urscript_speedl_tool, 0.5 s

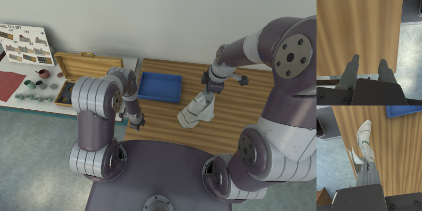R 207 548 359, 0 99 10, 14 -10 98, 3. L -121 923 341, 1 100 1, -38 2 -92, 40. Base. Head 8 62. Camera 1020, 0 88 47, 100 0 0

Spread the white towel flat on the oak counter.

speedl(in_tool([0.000, 0.001, 0.000, 0.00, 0.00, 0.00]), a=5) # right
rq_move(255) # right
speedl(in_tool([0.045, -0.011, -0.046, 0.12, 0.37, -0.15]), a=5) # left
rq_move(146) # left
set_base([0.000, 0.000, 0.000])
set_head([0.00, 0.00])
